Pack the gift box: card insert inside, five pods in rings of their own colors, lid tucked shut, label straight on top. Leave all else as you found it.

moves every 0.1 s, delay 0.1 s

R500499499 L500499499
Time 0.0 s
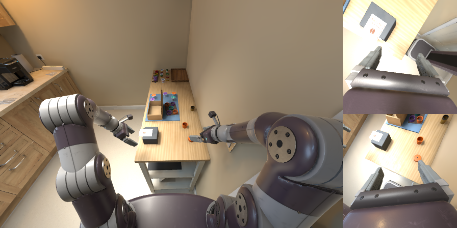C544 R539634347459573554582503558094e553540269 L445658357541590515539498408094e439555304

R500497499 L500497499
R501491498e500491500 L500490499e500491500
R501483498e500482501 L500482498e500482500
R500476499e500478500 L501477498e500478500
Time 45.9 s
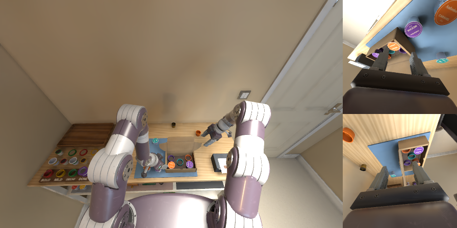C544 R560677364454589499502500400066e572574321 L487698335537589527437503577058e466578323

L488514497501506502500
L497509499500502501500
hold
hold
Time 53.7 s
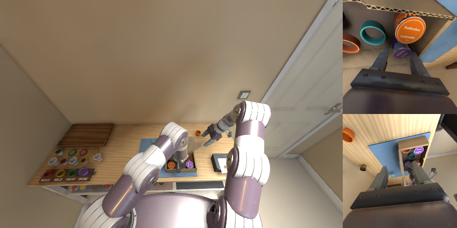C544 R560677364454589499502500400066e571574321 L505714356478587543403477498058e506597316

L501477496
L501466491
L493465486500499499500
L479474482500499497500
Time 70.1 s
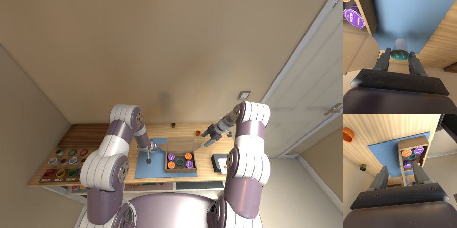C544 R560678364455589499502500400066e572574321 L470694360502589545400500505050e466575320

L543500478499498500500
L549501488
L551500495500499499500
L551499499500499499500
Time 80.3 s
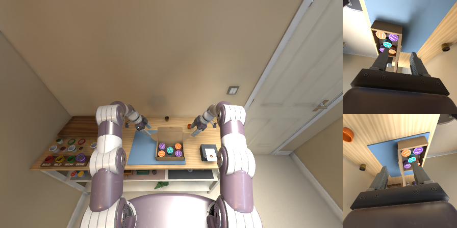C544 R542678384454589500500500400066e561584329 L463677385546589500500500600058e445584329

R487491500500500522495 L506518502500501500495
R483487501500500528500 L508519501
R482485501500500531495 L508517499500500500495
R480485500501500530500 L507513499
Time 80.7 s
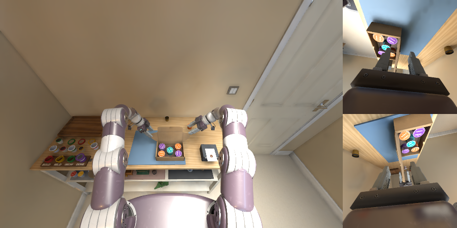C544 R535673385426567500500499400050e566590331 L466686386546589499501500600044e446590332

R475492499501500522495 L504506498501500500495
R470499498500500514500 L501501498
R472503498500500507495 L499499499500500500495
R479504498
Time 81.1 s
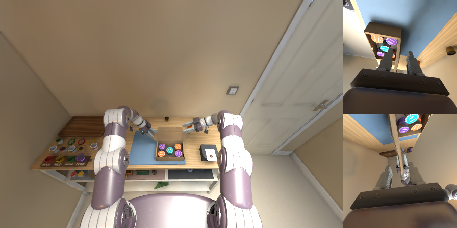C544 R524671385410543500500500400040e567600333 L468688386546589500501500600034e447592333

R489502499500500501495 L500499499500500500495
hold
R501499498500501500495 L500499498500500500495
R501499498
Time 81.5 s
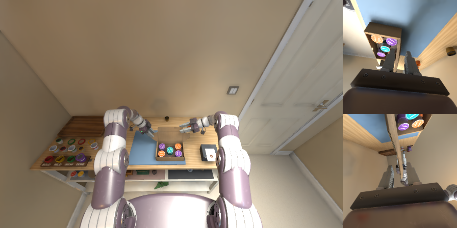C544 R520672385409542500500500400030e564601334 L468688386546589499501500600024e447592333

R500499499500500500495 L500499499
hold
L500499499
hold
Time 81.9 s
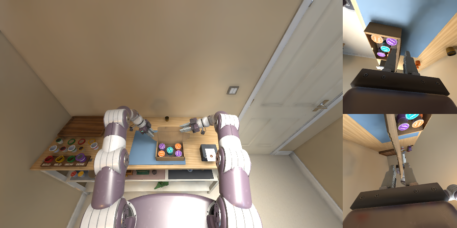C544 R520672385409542500500500400025e564601334 L468688386546589499501500600024e447593333

hold
hold
R501499498 L500499498
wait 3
R500499498500500500497 L500499499501500500497
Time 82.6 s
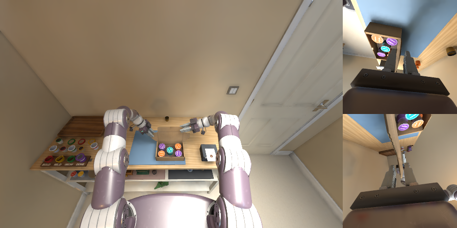C544 R520672385409542500500500400025e564601334 L468688385546589499501500600024e447592333

hold
R500499499500500500497
L500499498500500500497
R499499499500500500497
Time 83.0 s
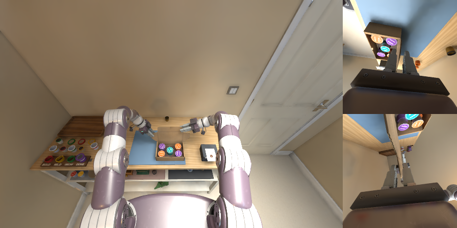C544 R520673385409542500500500400019e564601334 L468688386546589500501500600018e447592333

L500499499500500500497
R500498498501500500497
L500499498500500500497
R500499499500500500497
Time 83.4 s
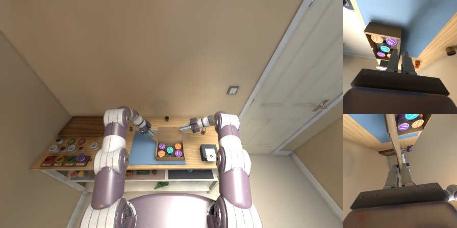C544 R520672385409542500500500400013e564601334 L468688386546589500501500600012e447592333

L500499499500500500497
R500499499500500500497 L500499499
L500499499500500500497
R500499498500500500497
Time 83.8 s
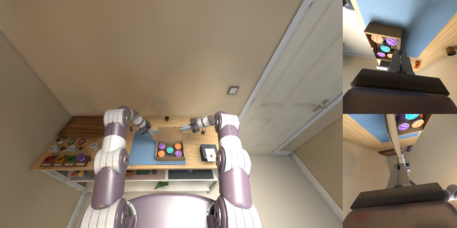C544 R520672385409542500500500400005e564601334 L468688385546589500501500600007e447592333

hold
R500499498504500500500
R499500496511500500500
R499500495516500500500
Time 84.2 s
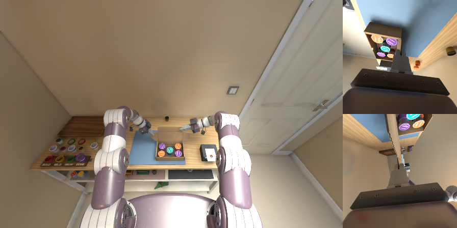C544 R520672385409542502500505400002e564600334 L468688386546589500501500600002e447592333

R499500494520500500508
R499501494524500500500
R499502493526500500500
R499503492528500500500
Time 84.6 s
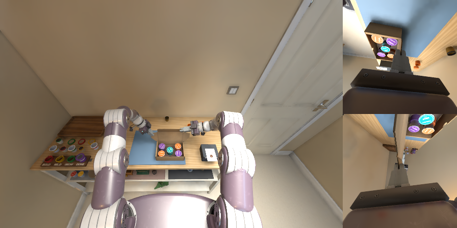C544 R520673383409540514500531405002e565595332 L468688386545589500501500600002e447592333

R499504492530500500500
R500505493532500499500
R500506493533500499500
R500507494532500499500
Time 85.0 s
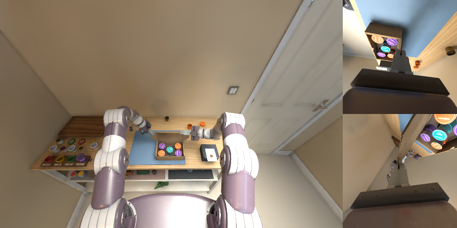C544 R520675380409528531500574433002e567596331 L468688386545589500501499600002e447592333

R500507495531500500500
R500508496530500500500
R501508497529500499500
R501507497527501499500
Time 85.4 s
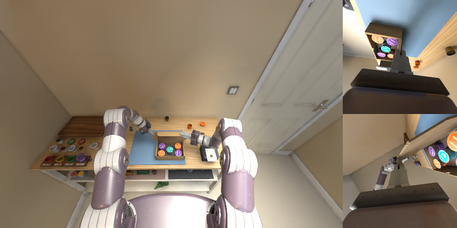C544 R520678378409510541499597474002e568605331 L468688386545589500501499600002e447592333

R501507498524501499500
R501506499521500500500
R501505499518500500500
hold
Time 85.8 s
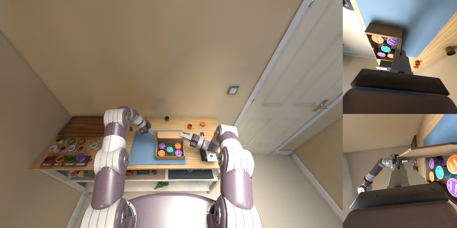C544 R520680378409495542499600510002e568616332 L468688386545589500501499600002e448592333

R501499498494500500500
R501495499479500500500
R501492500467500500500
R500490501461500500500
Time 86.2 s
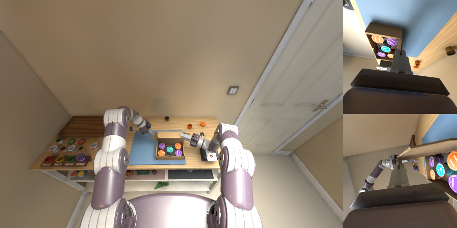C544 R520679378409503542500600493002e568614332 L468688386546589500501499600002e448592333

R500490502461500500500
R500493502470499500500
R500495501482500501500
R500498500491500501500
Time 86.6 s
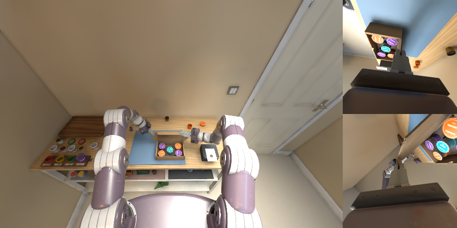C544 R520676379409523535500584446002e567600331 L468688386546589500501500600002e448592333

R500499499
R500499499499500500500
hold
hold
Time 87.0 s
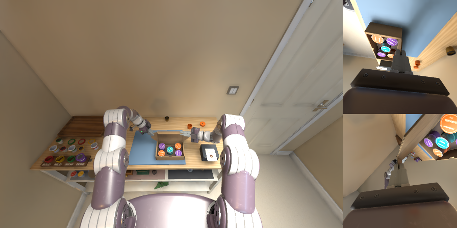C544 R520675379410525534500581441002e567598330 L468688386546589500501500600002e447592333

hold
R500500499501500500520
hold
R500499499
hold
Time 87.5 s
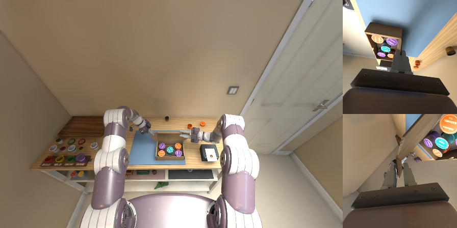C544 R520676379410525535500581441022e567598330 L468688386546589500501500600002e447592333

R504497497
R512496494
R521495493497500499500
R528494494493502496500
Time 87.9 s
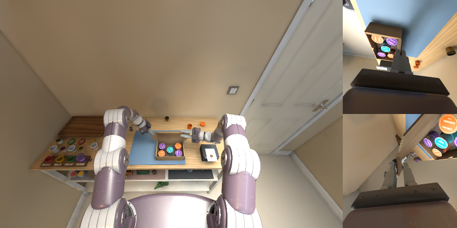C544 R522675378410525535500581442022e569597330 L468688386546589500501500600002e447592333

R527495498486504491500
R522498503479506486500
R517500506475508483500
R515501507474509482500
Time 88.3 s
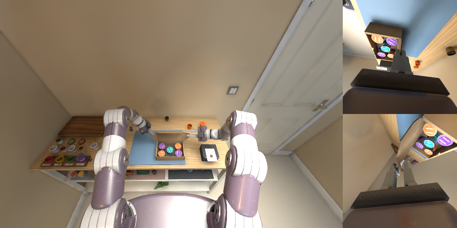C544 R533674378416543533505567426022e572588326 L468688386546589500501500600002e447592333

R513504508473509482500
R509507509474508482500
R505511509474508482500
R500514509474508482500
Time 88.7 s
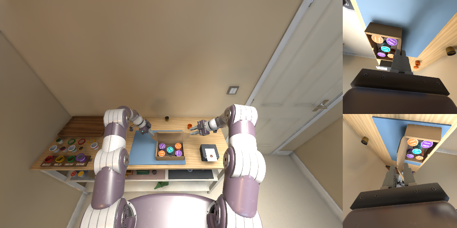C544 R540676382435574519507531405022e567581326 L468688386546589500501500600002e447592333

R496518507480507485500
R491523504489505491500
R489523500495502496500
R490519498
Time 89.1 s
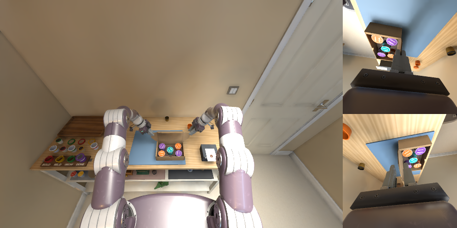C544 R538684385453588501501502400022e559588331 L468688386546589500501500600002e447592333

R493512498
R497505498
hold
hold
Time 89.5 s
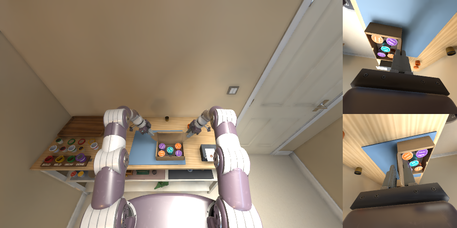C544 R535690385454589500501500400022e557592333 L468688386546589500501500600002e447592333

R500499499500501500497
hold
hold
hold
hold
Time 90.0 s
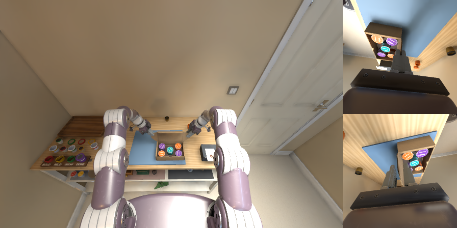C544 R535690385454589500500500400022e557592333 L468688386546589500501500600002e447592333

hold
R500499498500500500497
hold
R500499499500500500497
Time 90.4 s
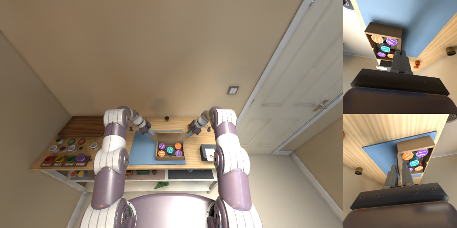C544 R535690385454589500500500400016e557592333 L468688386546589500501500600002e447592333

hold
R500499499500500500497
hold
R500499498501500500497
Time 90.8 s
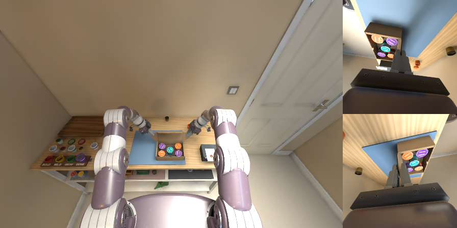C544 R535690385454589500500500400010e557592333 L468688386546589500501500600002e447592333

hold
R500499498500500500497
R500499499
L500499498500499500500
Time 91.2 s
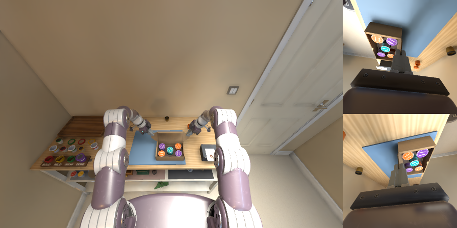C544 R535690385454589501500501400002e557592333 L468688386546589500501500600002e447592333

R501499498500505500500 L500499497500495501500
R501498496500511500500 L500499496499490501500
R500498494500516500508 L501499495499485500500
R500498493500519500500 L501499493500481501500
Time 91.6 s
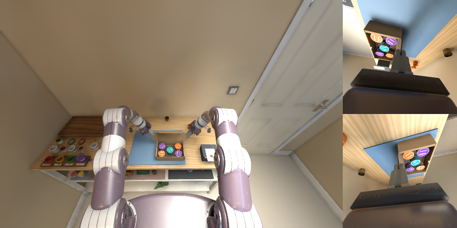C544 R535690384455589504492500400002e557590332 L468688385545589503493500600002e448590332

R499499493500521500500 L501499492500479501500
R498499493500522500500 L502499492500478500500
R497499492500523500500 L503499491500476500500
R496499491501524501500 L504499491501476500500
